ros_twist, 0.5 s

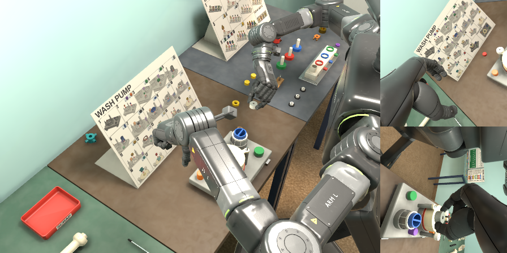R 295 -125 1024, 31 50 -81, -82 57 3, 11, tips 14 29 125, 15 65 126, 7 45 66, -10 42 58, -22 41 53. L 421 250 1143, 1 0 -100, -77 64 0, 62, tips 15 -8 124, 24 -85 125, 7 -85 125, -10 -41 66, -22 -39 60. Base. Camera 170 861 1927, 23 -65 -72, -94 -34 1

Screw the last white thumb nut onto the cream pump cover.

right_twist: {linear: {x: -0.026, y: 0.199, z: -0.068}, angular: {x: 0.01, y: 0.00, z: 0.55}}
right_gripper: {position: 0.000}
right_thumb: {thumb_x: -0.002, thumb_y: 0.010, thumb_z: -0.004}
right_index: {index_x: 0.002, index_y: -0.010, index_z: -0.004}
right_middle: {middle_x: 0.000, middle_y: 0.000, middle_z: -0.002}
right_ring: {ring_x: 0.000, ring_y: 0.000, ring_z: -0.003}
right_little: {little_x: 0.000, little_y: 0.000, little_z: 0.000}
left_twist: {linear: {x: 0.001, y: 0.002, z: -0.001}, angular: {x: 0.00, y: 0.00, z: 0.00}}
left_gripper: {position: 0.062}
left_thumb: {thumb_x: 0.000, thumb_y: 0.000, thumb_z: 0.000}
left_index: {index_x: 0.000, index_y: 0.000, index_z: 0.000}
left_middle: {middle_x: 0.000, middle_y: 0.000, middle_z: 0.000}
left_ring: {ring_x: 0.000, ring_y: 0.000, ring_z: 0.000}
left_little: {little_x: 0.000, little_y: 0.000, little_z: 0.000}
cmd_vel: {linear: {x: 0.000, y: 0.000}, angular: {z: 0.000}}
